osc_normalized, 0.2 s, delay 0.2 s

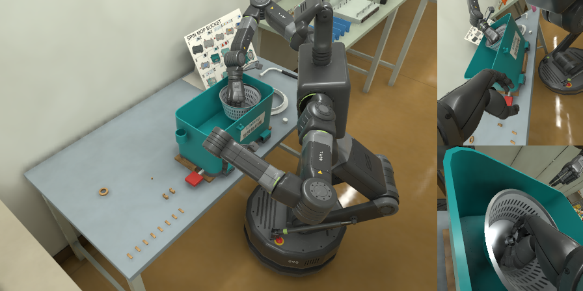R 330 -63 828, 0 1 -100, -23 97 1, 20, tips 17 23 106, 18 71 108, 6 44 68, -10 40 59, -22 40 53. L 330 328 925, 0 0 -100, -7 100 0, 40, tips 15 -19 125, 24 -74 125, 6 -74 125, -10 -40 66, -21 -39 59. Base. Camera 217 1160 1848, 12 -70 -71, -99 -16 0

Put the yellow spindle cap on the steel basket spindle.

[-0.003, -0.002, 0.177, 0.000, 0.000, 0.000, 0.57, 0.000, 0.000, 0.000, 0.000, 0.000, 0.000, 0.000, 0.000, 0.000, 0.000, -0.002, 0.007, -0.004, 0.002, 0.014, -0.005, 0.000, 0.002, 0.000, 0.000, 0.000, 0.16, 0.000, 0.000, 0.000, 0.000, 0.000, 0.000, 0.000, 0.000, 0.000, 0.000, 0.000, 0.000, 0.000, 0.000, 0.000, 0.000, 0.000, 0.000]
